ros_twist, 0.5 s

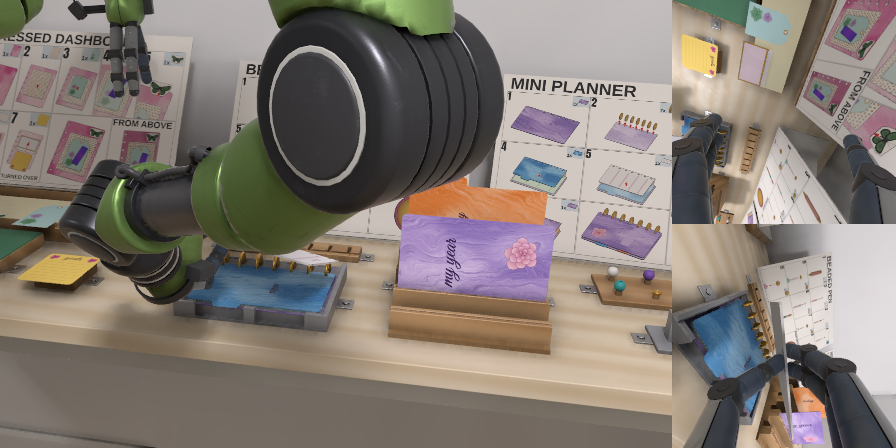R 370 -67 110, 99 -3 -17, 16 -10 98, 0, tips 0 -6 144, 12 7 146, -12 7 146. L 635 217 247, 0 -9 -100, 93 36 -3, 126, tips 0 75 145, 12 -74 147, -12 -74 147. Base. Camera -339 -434 434, 89 28 -35, 31 -95 3

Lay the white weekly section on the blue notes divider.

right_twist: {linear: {x: -0.002, y: 0.000, z: -0.022}, angular: {x: -0.11, y: -0.02, z: 0.18}}
right_gripper: {position: 0.000}
right_thumb: {thumb_x: 0.000, thumb_y: 0.000, thumb_z: 0.000}
right_index: {index_x: 0.000, index_y: 0.000, index_z: 0.000}
right_middle: {middle_x: 0.000, middle_y: 0.000, middle_z: 0.000}
left_twist: {linear: {x: 0.000, y: -0.001, z: 0.000}, angular: {x: 0.00, y: 0.00, z: 0.00}}
left_gripper: {position: 0.126}
left_thumb: {thumb_x: 0.000, thumb_y: 0.000, thumb_z: 0.000}
left_index: {index_x: 0.000, index_y: 0.000, index_z: 0.000}
left_middle: {middle_x: 0.000, middle_y: 0.000, middle_z: 0.000}
cmd_vel: {linear: {x: 0.000, y: 0.000}, angular: {z: 0.000}}
